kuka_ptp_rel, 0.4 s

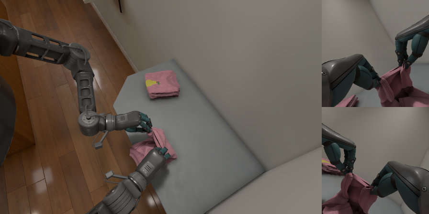R joints -13 33 -7 122 55 -25 -18, 504 -178 138, 52 41 -75, 68 32 66, 0, tips 16 37 126, 21 51 126, 5 49 125, -12 47 122. L joints 44 19 -88 111 -34 -82 93, 484 -74 137, 65 -16 -74, -75 2 -66, 0, tips 15 -40 125, 21 -50 126, 5 -50 125, -13 -47 122. Torso joints 373. Base. Camera 421 -390 816, 18 50 -85, 95 -30 2

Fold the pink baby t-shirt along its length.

R: PTP_REL {A1 -4.27, A2 4.23, A3 -1.02, A4 0.53, A5 5.39, A6 8.52, A7 -4.54}
L: PTP_REL {A1 -1.77, A2 -0.79, A3 -2.47, A4 -0.49, A5 -5.46, A6 -1.55, A7 1.36}
